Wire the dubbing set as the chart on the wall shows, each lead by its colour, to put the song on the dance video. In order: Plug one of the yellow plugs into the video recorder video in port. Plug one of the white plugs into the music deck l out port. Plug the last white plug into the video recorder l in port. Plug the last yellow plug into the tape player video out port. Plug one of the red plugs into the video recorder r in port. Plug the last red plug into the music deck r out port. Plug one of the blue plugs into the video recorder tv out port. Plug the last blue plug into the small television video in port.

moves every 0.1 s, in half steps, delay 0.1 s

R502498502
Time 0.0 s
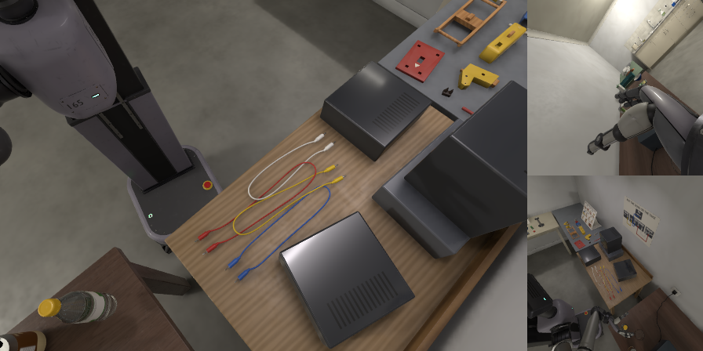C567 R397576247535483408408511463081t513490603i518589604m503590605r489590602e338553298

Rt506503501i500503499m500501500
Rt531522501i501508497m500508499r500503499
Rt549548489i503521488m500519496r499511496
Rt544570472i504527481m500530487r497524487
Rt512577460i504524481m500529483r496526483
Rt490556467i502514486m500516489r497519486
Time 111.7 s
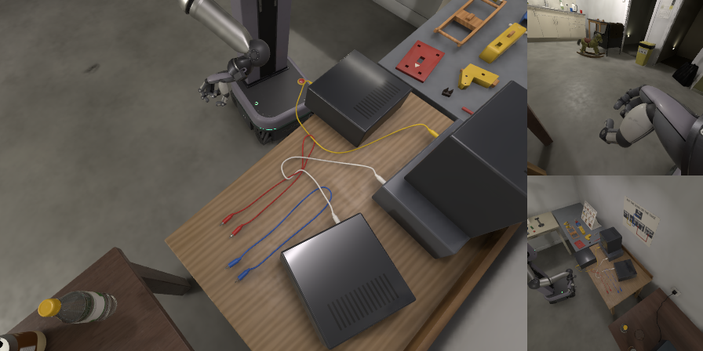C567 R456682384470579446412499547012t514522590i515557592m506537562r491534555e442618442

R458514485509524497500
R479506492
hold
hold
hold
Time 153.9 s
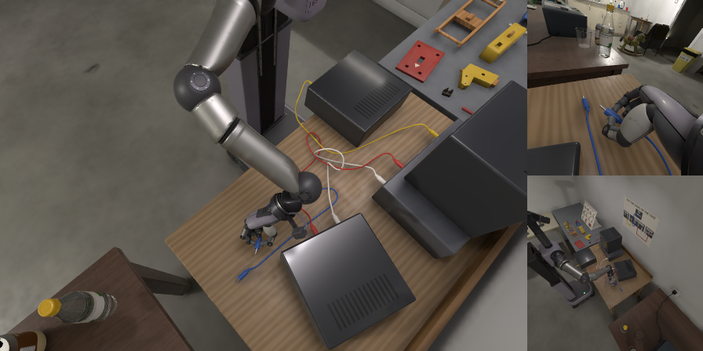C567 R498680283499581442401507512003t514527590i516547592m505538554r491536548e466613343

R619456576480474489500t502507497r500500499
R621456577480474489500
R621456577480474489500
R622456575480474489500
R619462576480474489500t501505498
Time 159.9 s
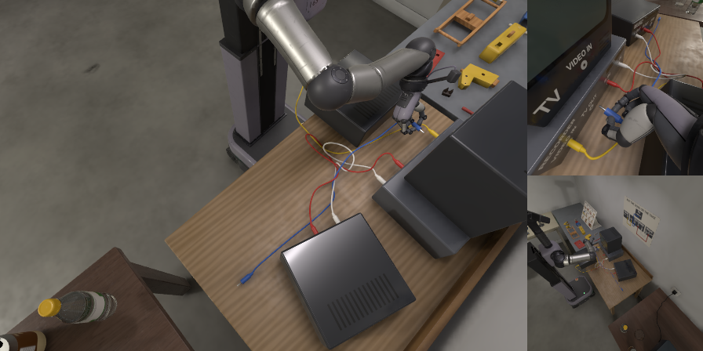C567 R603676358561575474429537440003t515527590i515547591m505537555r491536549e531620348

hold
hold
hold
hold
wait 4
R503516492504494503500
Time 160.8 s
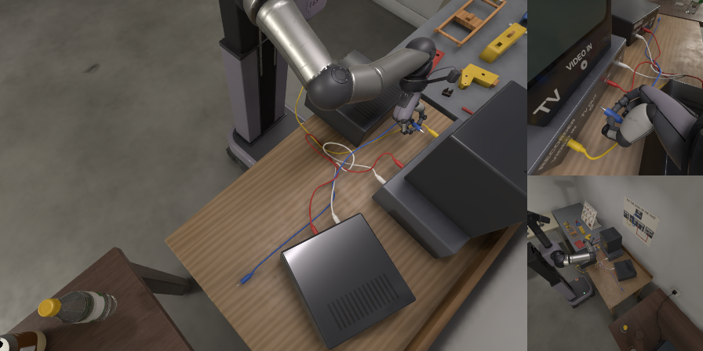C567 R603676358561575474429537440003t515527590i515547591m505537555r491536549e531620348

R507534485507490505500
R510552475511484510500
R512558474513482510500
R512554476511484508500
R509544483509488506500
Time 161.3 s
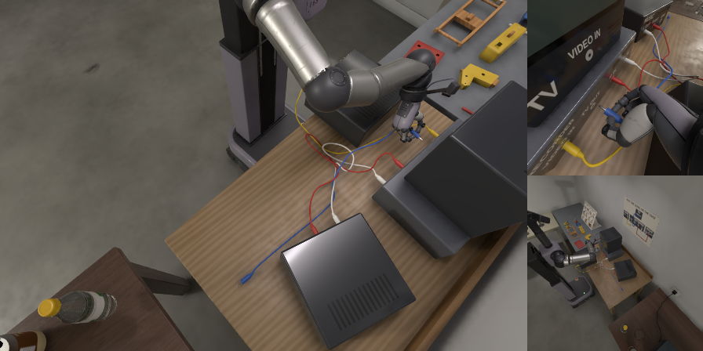C567 R605684355559579484432538437003t515527590i515547591m505537555r491536549e530622348

R506532489t502505499m500500499
R503522492502496502500t501503499i500497498
R503512496m501500500
Rm500500501
Ri501497499
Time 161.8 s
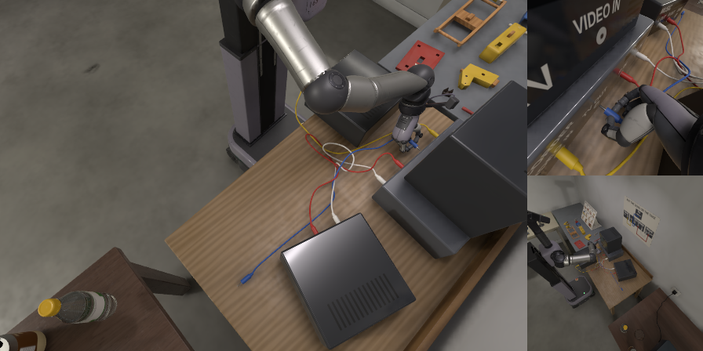C567 R606690353558581489434538435003t515527590i515547591m506537554r491536549e530624349

R500500502
hold
hold
hold
R500498502500498500500
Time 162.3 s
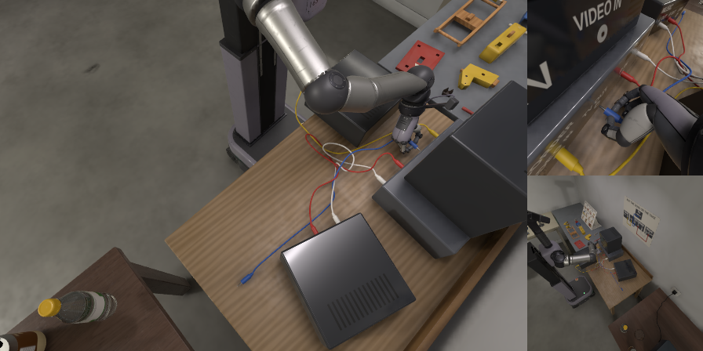C567 R606690353558581489434538435003t515527590i516547592m505537555r491536549e530624349

R502498500498494498500
R502498498496492497500
R504498499
R504498499
R505498497500500500500
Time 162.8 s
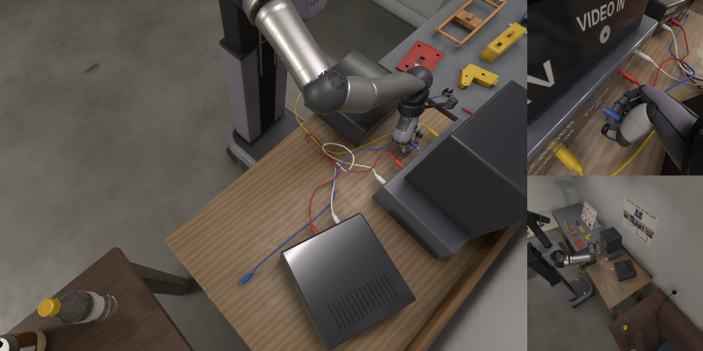C567 R606690352559580490437538432003t515527590i516547592m505537555r491536549e530624348

R505498497500506500500
R502498498500516500500
R502498502498524498500
R499498504498530498500
R501498504498526500500
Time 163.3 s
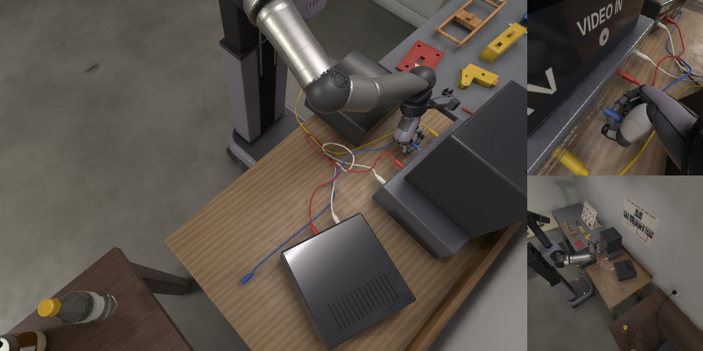C567 R607690352558579483431538439003t515527590i516547592m505537555r491536549e532624350

hold
R500500502500508500500
hold
hold
hold
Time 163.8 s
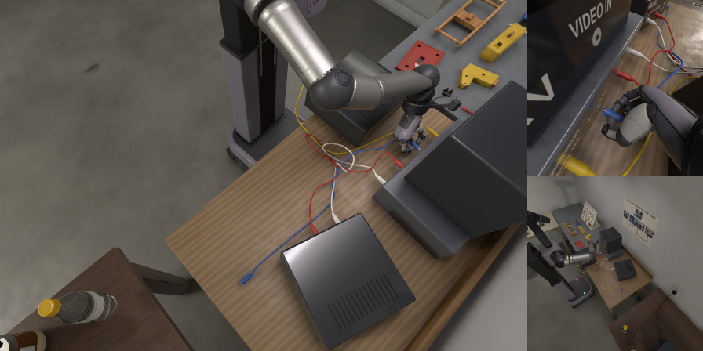C567 R607690352557579479426538444003t515527590i516547592m505537555r491536549e534625351

R501498496500506500500t501504499i500496498
R503498492500512500500i500495497m500500499
R508498491500512500500t502505498i501494497r500500499
R508500489m500500498
R510500489t502506498
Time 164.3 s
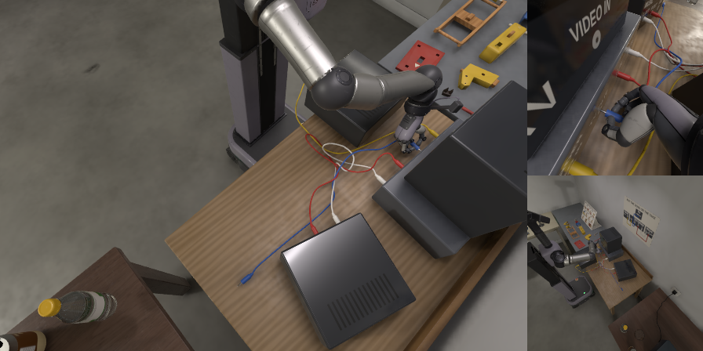C567 R607690351556580476423538448002t515527590i516547592m505537554r491536548e535625352

R508498489t502507498i501493497r500501499
R507498493t502508497i501492496
Rt502509496i501491495
Rt502510496i501491494
Rt503511495i502490493
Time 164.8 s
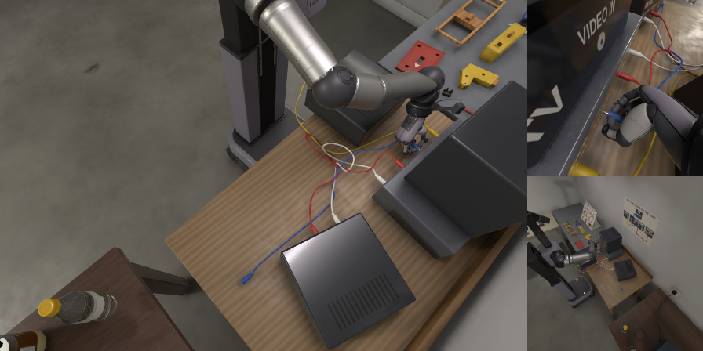C567 R608690350556580476423538449002t515527590i515546592m505537553r491536547e535625352

Ri502490494
hold
Rt502511495
hold
hold
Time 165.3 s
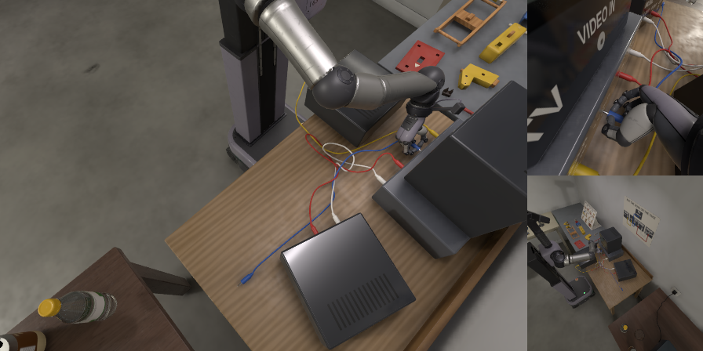C567 R608690350555580476423538449002t515527590i517547592m505537553r491536547e535625352

hold
hold
R505498497t503513494i501488492
R507498495t503516491i502485489
R512498488t503517491i502484489e505506505
R517500481t503518491
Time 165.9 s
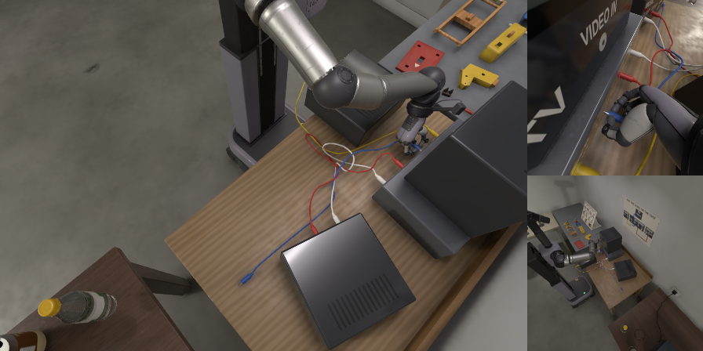C567 R608690349556580476423538449002t515527590i516547592m505537553r491536547e536625353

R516500478
R515500480t504517491
Ri504483488
hold
hold
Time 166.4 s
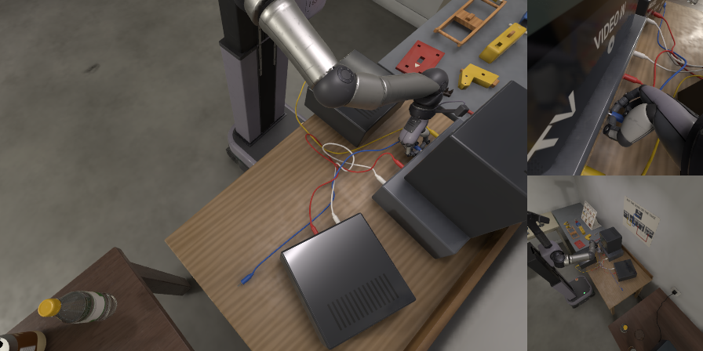C567 R609690348555580476423538449001t513528590i515547592m505537553r491536547e536626353

R503500496t505513494i503487492
R498500502t502504499i501495498
R495500503t500499500i500501500
R495500505t500498500i500502500
R491498517t499497500i499504500
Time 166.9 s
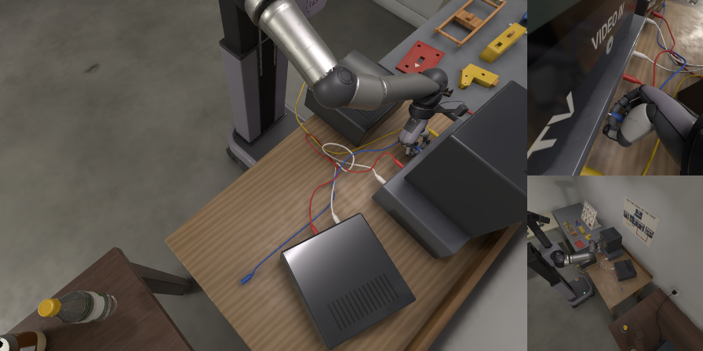C567 R609690348556579476423538449003t513527590i515548592m505537553r491536547e535626353

R486496526t499496501i499505500
R488496526t500493501i499508500m500499504r500498503
Rt501497500m500499506r500499504
R497498508t502500499i500504499m500499507r500499505
Rm500500505r500499506
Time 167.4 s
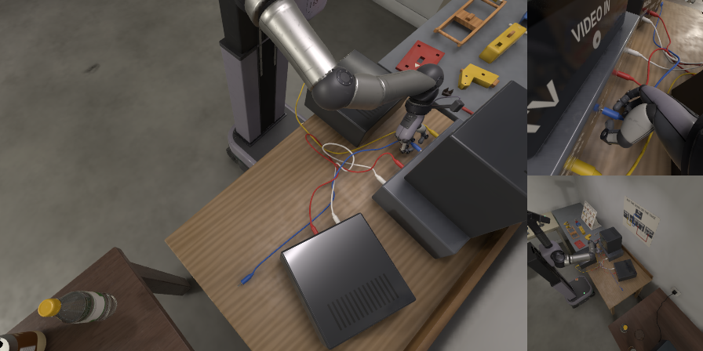C567 R607690352556579476423538449013t513521591i514556592m505536557r491535550e535626352

Rm500500503r500499506
Rm500501502r500499506
hold
Rr500500503
hold
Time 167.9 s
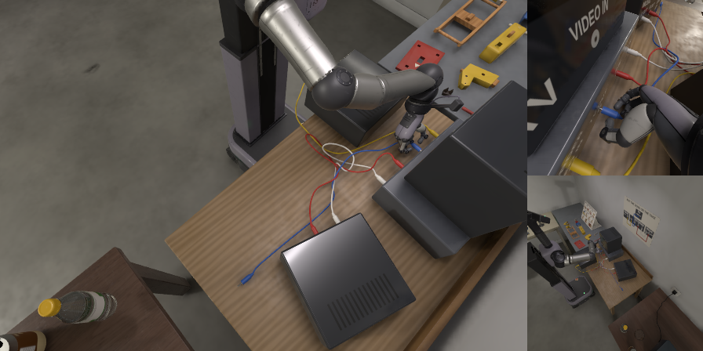C567 R607690352556580476423538449011t514523590i515556591m505537562r491534558e535626352

Rr501500500
Ri500499500r501500499
Rr500500498
Rr500500498
Rr500500498
